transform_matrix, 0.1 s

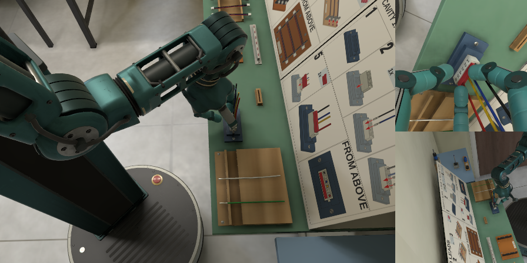R 141 350 830, 24 25 -94, 66 66 35, 22, tips 0 -20 152, 16 9 151, -17 10 152. Base. Camera 362 77 1409, -36 30 -88, 71 70 -5
matrix: -0.707 0.664 0.244 0.141 0.707 0.662 0.248 0.350 0.003 0.348 -0.937 0.830; gripper: 0.022; thumb: 0.000 -0.020 0.152; index: 0.016 0.009 0.151; middle: -0.017 0.010 0.152
base: 0.000 0.000 0.000

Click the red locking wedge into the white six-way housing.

matrix: -0.708 0.664 0.240 0.142 0.706 0.666 0.242 0.350 0.000 0.341 -0.940 0.819; gripper: 0.024; thumb: 0.000 -0.019 0.152; index: 0.017 0.010 0.152; middle: -0.018 0.010 0.152
